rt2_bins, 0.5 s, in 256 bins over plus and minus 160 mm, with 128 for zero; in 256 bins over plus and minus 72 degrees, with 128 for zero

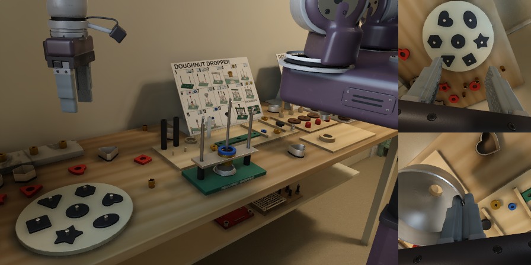R 263 -326 200, -9 6 -99, 59 81 -1, 4. L 405 479 297, 0 1 -100, -64 77 0, 61. Base. Camera -169 740 480, 63 -68 -38, -72 -69 3

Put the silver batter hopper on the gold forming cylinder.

0 148 227 163 133 136 184 254 128 129 128 128 128 128 90 128 128 128
